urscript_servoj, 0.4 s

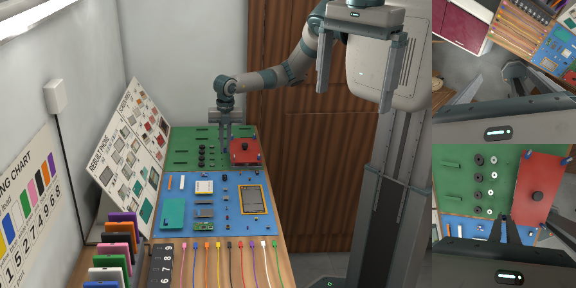R joints -36 39 30 122 -133 96 -52, 245 -546 80, 1 0 -100, -80 60 -1, 13. L joints 116 37 -88 112 -64 98 -102, 500 152 562, 0 0 -100, 0 -100 0, 128. Torso joints 939. Base. Camera 1152 577 843, -54 -70 -46, -79 62 -2
servoj([-0.6324, 0.6856, 0.5158, 2.1301, -2.3137, 1.6701, -0.9113]) # right
rq_move(230) # right
servoj([2.0201, 0.6433, -1.5325, 1.9550, -1.1186, 1.7142, -1.7889]) # left
rq_move(0) # left
set_torso([0.939])
set_base([0.000, 0.000, 0.0000])

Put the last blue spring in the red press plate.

servoj([-0.6980, 0.7081, 0.4942, 2.2555, -2.2979, 1.6818, -0.7903]) # right
rq_move(254) # right
servoj([2.0198, 0.6428, -1.5326, 1.9538, -1.1188, 1.7143, -1.7896]) # left
set_base([0.000, 0.000, 0.0003])
